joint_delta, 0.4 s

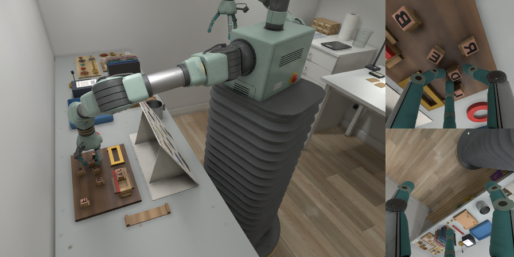R joints 106 43 -76 114 -120 137 115, 409 -192 1214, 0 0 -100, 0 100 0, 142, tips 0 -82 147, 71 41 147, -71 41 147. L joints 76 79 -113 80 -103 63 54, 359 604 838, 0 0 -100, 32 95 0, 32, tips 0 38 147, 15 -9 147, -15 -9 147. Torso joints 447. Base. Camera -451 821 1591, 58 -55 -61, -67 -74 4

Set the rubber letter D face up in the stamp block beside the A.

L500502500504498499504499t500500500i499500501m500500500 B500500500
